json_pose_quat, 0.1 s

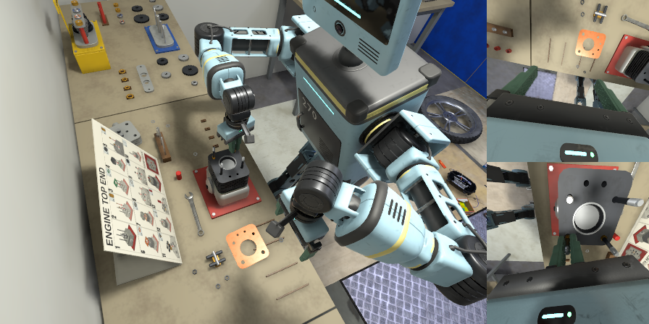R 386 -34 176, 0 0 -100, 96 27 0, 10. L 396 330 290, 0 0 -100, 0 -100 0, 110. Base. Camera 653 505 920, -29 -51 -81, -91 39 8
{"right": {"position": [0.386, -0.034, 0.176], "rotation": [0.001, -0.605, -0.797, -0.001], "gripper": 0.010}, "left": {"position": [0.396, 0.330, 0.290], "rotation": [0.000, -1.000, -0.002, -0.002], "gripper": 0.110}, "base": [0.000, 0.000, 0.000]}

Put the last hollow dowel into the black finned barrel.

{"right": {"position": [0.388, -0.033, 0.170], "rotation": [0.000, -0.605, -0.796, -0.003], "gripper": 0.000}, "left": {"position": [0.396, 0.330, 0.289]}}
